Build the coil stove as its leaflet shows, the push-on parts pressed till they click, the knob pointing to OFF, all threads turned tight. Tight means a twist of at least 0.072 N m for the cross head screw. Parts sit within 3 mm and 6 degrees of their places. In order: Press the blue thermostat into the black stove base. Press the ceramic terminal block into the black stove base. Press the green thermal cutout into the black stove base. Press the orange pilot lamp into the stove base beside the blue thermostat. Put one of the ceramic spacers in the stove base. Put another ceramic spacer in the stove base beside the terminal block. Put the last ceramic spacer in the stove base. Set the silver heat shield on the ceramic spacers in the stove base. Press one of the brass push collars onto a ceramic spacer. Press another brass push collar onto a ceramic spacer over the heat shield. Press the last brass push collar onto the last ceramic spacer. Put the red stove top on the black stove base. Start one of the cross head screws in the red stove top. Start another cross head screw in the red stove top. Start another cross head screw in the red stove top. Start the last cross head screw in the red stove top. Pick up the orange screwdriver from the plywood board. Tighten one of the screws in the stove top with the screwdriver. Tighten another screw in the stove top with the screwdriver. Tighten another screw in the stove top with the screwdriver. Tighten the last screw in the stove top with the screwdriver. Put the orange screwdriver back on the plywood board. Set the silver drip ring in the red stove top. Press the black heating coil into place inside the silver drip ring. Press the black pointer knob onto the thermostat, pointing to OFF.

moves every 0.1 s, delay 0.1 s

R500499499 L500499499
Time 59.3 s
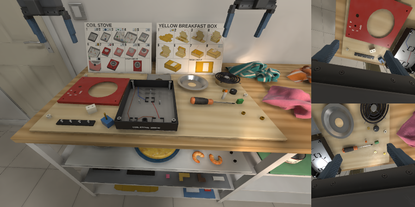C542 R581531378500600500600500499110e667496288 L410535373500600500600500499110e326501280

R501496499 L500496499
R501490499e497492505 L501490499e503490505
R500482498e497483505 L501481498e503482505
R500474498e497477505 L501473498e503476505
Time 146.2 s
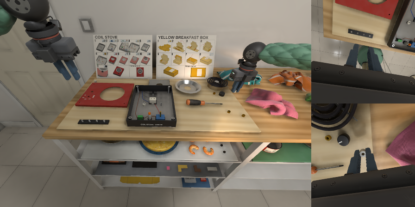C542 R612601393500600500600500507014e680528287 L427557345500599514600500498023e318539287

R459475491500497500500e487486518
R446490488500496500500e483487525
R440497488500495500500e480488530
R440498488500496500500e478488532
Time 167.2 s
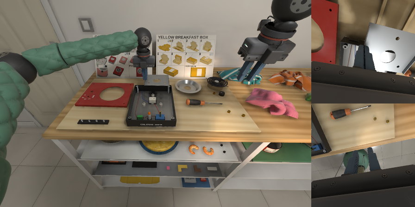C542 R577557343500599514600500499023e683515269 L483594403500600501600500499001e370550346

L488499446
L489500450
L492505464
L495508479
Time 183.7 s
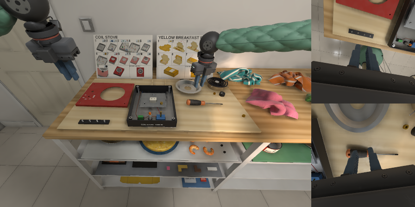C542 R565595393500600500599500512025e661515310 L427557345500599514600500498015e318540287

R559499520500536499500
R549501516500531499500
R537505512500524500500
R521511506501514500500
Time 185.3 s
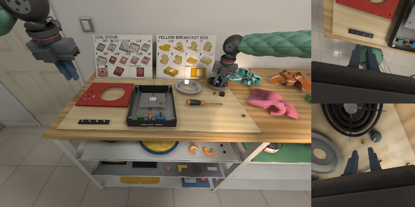C542 R591600402500600500590500456025e668519304 L427557345500599514600500498015e318540287

R500499499
R500502500
R501508500
R501515500
R501521501
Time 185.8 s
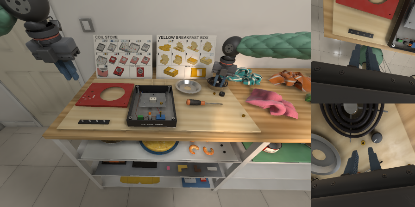C542 R591604402500600500590500456025e668521305 L427557345500599514600500498015e318540287

R501525501e493508513
R501524500
R500519499500500499500
R500515499
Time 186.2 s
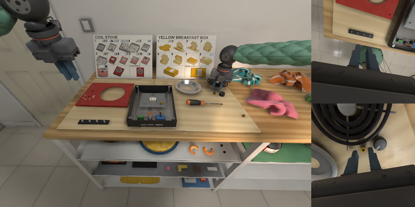C542 R591614403500600500590500456025e667524307 L427557345500599514600500498015e318540287

R500509499500500500500
hold
hold
R500498499500500500476
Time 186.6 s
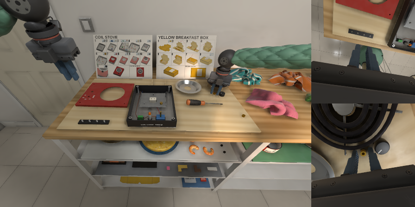C542 R591617403500600500590500456025e667525307 L427557345500599514600500498015e318540287

R500499499
hold
hold
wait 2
R500491499
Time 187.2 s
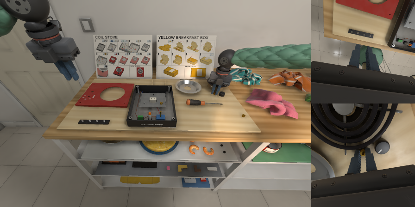C542 R591617403500600500590500456013e667525308 L427557345500599514600500498015e318540287

R500482499
R500469499e497490500
R498460498e496486499
R489456498500499500500e492483503
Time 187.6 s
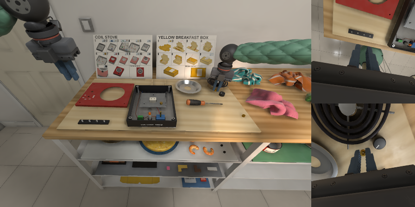C542 R591606403500600500590500456013e667521305 L427557345500599514600500498015e318540287

R477461496500498500500
R460475495500497500500
R447491493500496500500e473491529
R439498492500495500500e468490533
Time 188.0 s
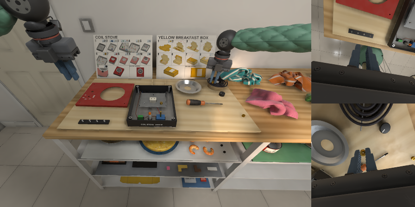C542 R576595401500600500592500460013e661515311 L427557345500599514600500498015e318540287

R438498492500495500500e466490533
R438499491500495500500e464493534
R439498491500495501500e462493533
R440498492500495501500e461494532
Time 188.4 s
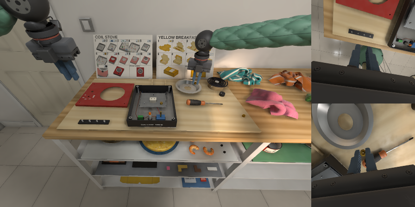C542 R550595398501600500594499467013e647510322 L427557345500599514600500498015e318540287

R440498492500495501500e458495532
R441499492500495500500e457497531
R440499492500495500500e454498531
R441499492500495501500e454499529
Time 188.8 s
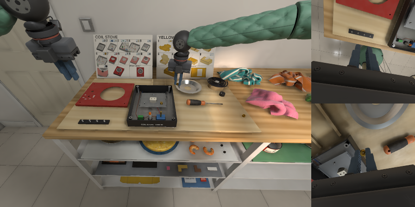C542 R525595395501600500597499474013e630507334 L427557345500599514600500499015e319540287

R440498492500495501500e453499527
R446499492500496501500e455502524
R453500493501496500500e459504521
R470503495e472506515
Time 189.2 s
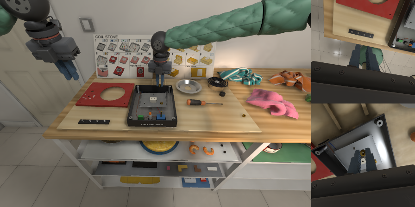C542 R502595392501600500598499480013e613505343 L428557345500599514600500498015e319540287

R484507497500499501500e482507511
R496506498e491508507
R500501499e494506505
Re495505504
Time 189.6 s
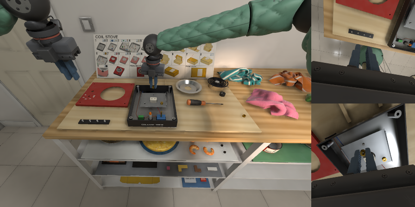C542 R497598392500600500598500481013e610506345 L428557345500599514600500498015e319540287

hold
hold
hold
hold
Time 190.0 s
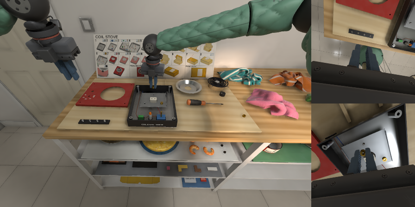C542 R497598392500600500598500481013e610506345 L428557345500599514600500498015e319540287

R502498499
hold
hold
R501499498
hold
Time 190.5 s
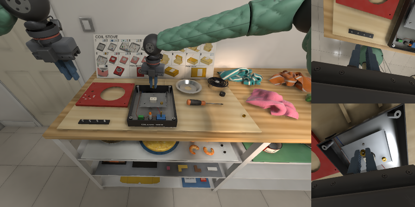C542 R497597392500600500598500481013e610506345 L428557345500599514600500498015e319540287

hold
hold
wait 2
R501506499
R502515500
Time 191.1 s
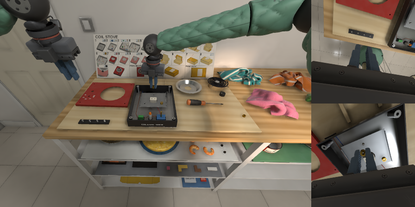C542 R497599392500600500598500481013e610506345 L428557345500599514600500498015e319540287

R502520500
R501521499
R500516498
R501510499
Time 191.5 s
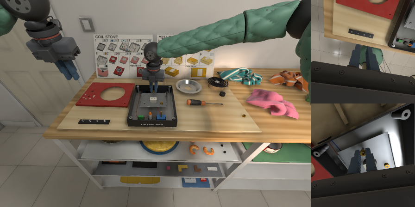C542 R498607392500600500598500481013e609511347 L428557345500599514600500498015e319540287

R501504499
R501501498
hold
hold
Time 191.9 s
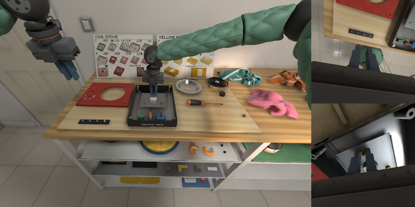C542 R498609392500600500598500481013e609512347 L428557345500599514600500498015e319540287

R501501499
R501504499e494504504
R501507499
R501508499
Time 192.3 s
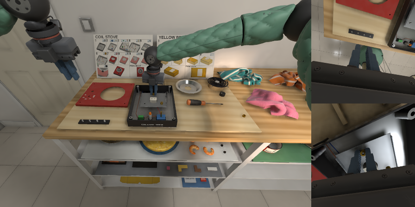C542 R497610392500600500598500481013e609512348 L428557345500599514600500498015e319540287

R501511499
R501513499
R501513499
hold
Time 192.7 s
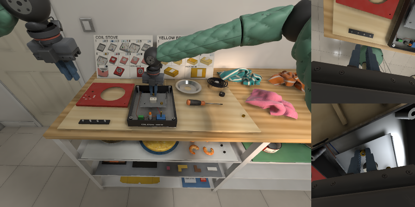C542 R497611393500600500598500481013e608513349 L428558345500599514600500498015e319540288

hold
hold
R501507499
R501504499
R501500499
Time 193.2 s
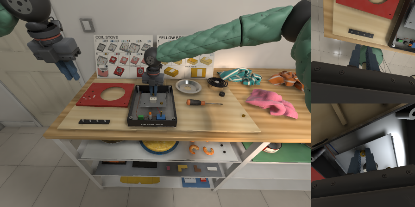C542 R497611392500600500598500481013e608513348 L428558345500599514600500498015e319540288

R501497499
hold
hold
R501496499
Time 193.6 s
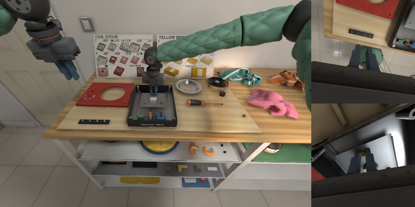C542 R498610392500600500598500481013e609512347 L428557345500599514600500498015e319540287

hold
hold
R501496499501500500510
R501496499501500500508
hold
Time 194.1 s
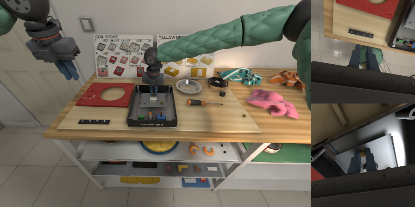C542 R498610391500600500598500481014e609512347 L428557345500599514600500498015e319540287

hold
hold
hold
R501500499
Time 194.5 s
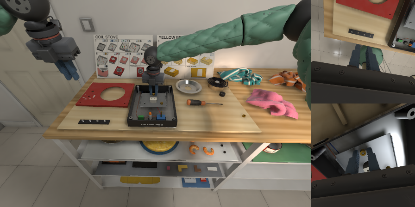C542 R498610392500600501598500481021e609512347 L428557345500599514600500498015e319540287

hold
hold
hold
R501491499
R502481499e497495499
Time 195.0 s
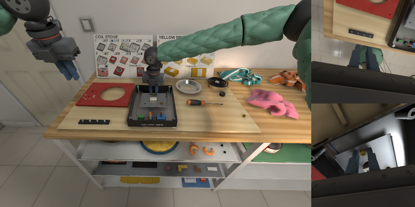C542 R498610392500600500598500481021e609512347 L428557345500599514600500498015e319540287

R505468498e502489495
R512461495500500500503e509486491
R530468489e525490485
R548483484e540497479
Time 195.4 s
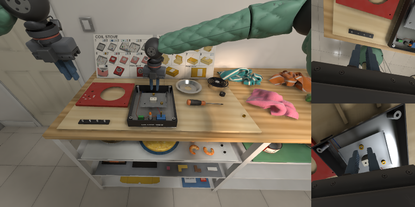C542 R501597390500600501598500481024e616505342 L428557345500599514600500498015e319540287

R560493480e550504474
R562497480499500500504e550506472
R562499480e549508470
R562499479e549509467
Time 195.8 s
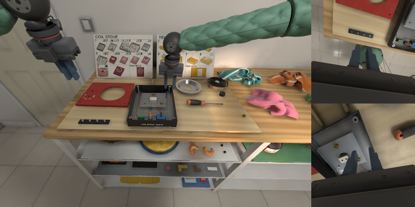C542 R525594383500600500598500481028e638505328 L428557345500599514600500498015e319540287

R563499478e550512463
R561499479500500500505e546513462
R562499480e545515459
R562498480e543517457
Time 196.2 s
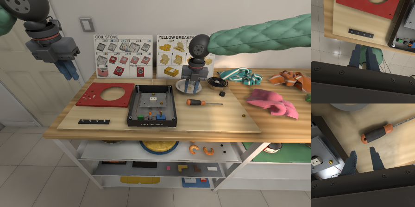C542 R550594375500600500598501481033e660510310 L427557345500599514600500498015e319540287

R562500479e541520455
R563499479e540521451
R563499479e537524450
R563499479e534527449
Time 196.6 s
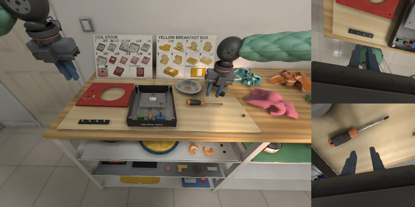C542 R576595367499600500598501481033e677519288 L427557345500599514600500498015e318540287

R562500479e530529449
R560499480e525530451
R554501482e522534455
R545504485e516534465
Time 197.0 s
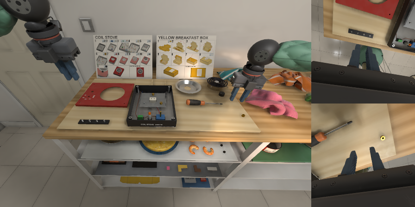C542 R601595359499600500598501481033e690533265 L427557345500599514600500498015e318540288

R527511491
R511515496
R501510499
hold
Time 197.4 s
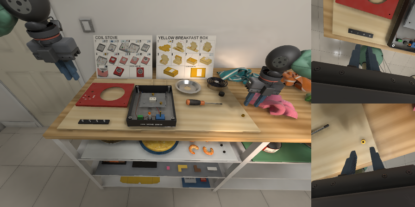C542 R611600356499600500598501481033e692540259 L427557346500599514600500498015e318540288

hold
hold
hold
hold
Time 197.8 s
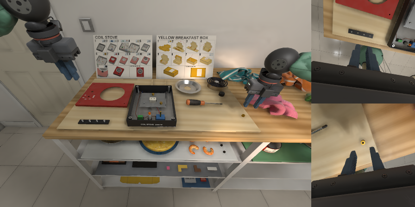C542 R611600356500600500598500481033e692540259 L427557345500599514600500498015e318540288

R498498500
hold
R498498499
hold
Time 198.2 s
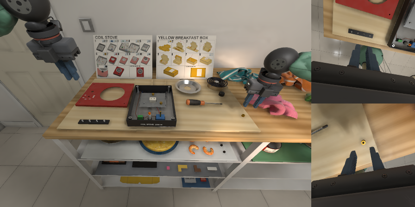C542 R611600356500600500598500481033e692540259 L427557346500599514600500498015e318540288

hold
R500505499
R500512500
R501519500
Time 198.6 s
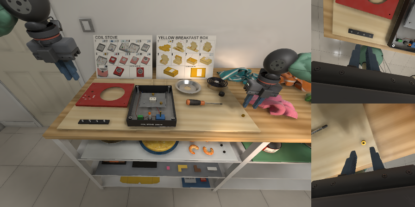C542 R611603356500600500598500481033e692541259 L427557346500599514600500498015e318540288

R501523500500499500500
R501524500
R499522499
R499517499
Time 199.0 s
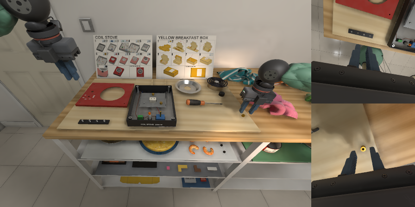C542 R611613356500600500598500482033e692543260 L427557346500599514600500498015e318540288

R499512499
R500505499
hold
hold
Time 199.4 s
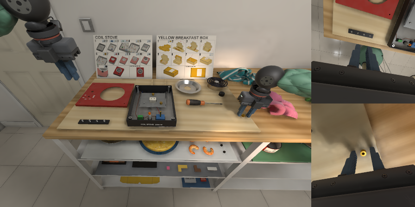C542 R611617356500600500598500482033e692544261 L427557345500599514600500498015e318540288

R499499499500500500467
hold
hold
R500498499
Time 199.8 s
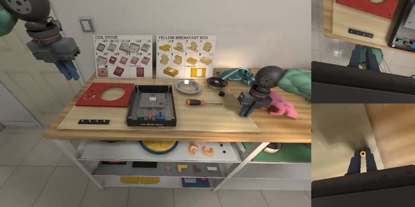C542 R611617356500600500598500482013e692544261 L427557346500599514600500498015e318540288

hold
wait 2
R499490499
R499480499
R499467499
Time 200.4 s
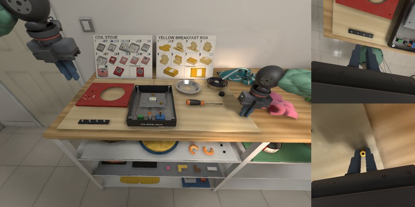C542 R611614356500600500598500482013e692543260 L427557345500599514600500498015e318540288

R497459499500501500500
R486457501500504499500e494481515
R471464503500508499500
R453477506500513500500
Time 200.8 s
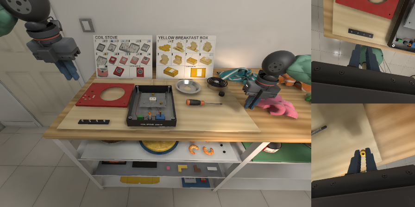C542 R607599357500600500597500478013e690537264 L427557346500599514600500498015e318540288

R442492507500517500500
R437498508500519500500e473471557
R435498507500519501500e468469558
R437498507500519501500e465473557
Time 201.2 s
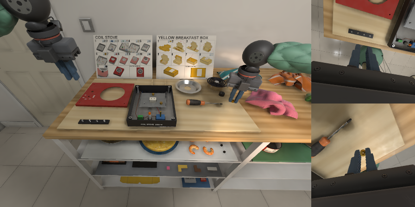C542 R584595360501600500589499455013e681526285 L427557346500599514600500499015e318540288

R436498507501519500500e462477558
R437499507500519500500e458478557
R437499507500518501500e455479554
R437499508501519501500e451480552
